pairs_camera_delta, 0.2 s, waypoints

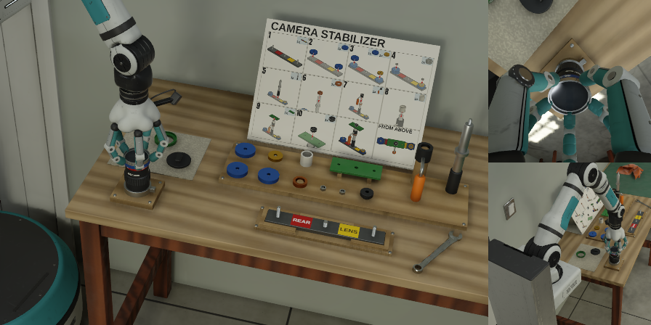R -236 -17 1781, -5 79 61, -37 55 -75, 52, tips 0 -35 146, 33 -11 146, 20 28 146, -20 27 146, -32 -11 147. Camera 2001, 5 -79 -61

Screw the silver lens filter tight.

position x=+1 y=-1 z=+0 rotation rx=-2.3 ry=+39.2 rz=+30.3 grip=-15 thumb thumb_x=+0 thumb_y=+9 thumb_z=-3 index index_x=-14 index_y=+8 index_z=-6 middle middle_x=-8 middle_y=-14 middle_z=-6 ring ring_x=+9 ring_y=-12 ring_z=-6 little little_x=+16 little_y=+5 little_z=-6
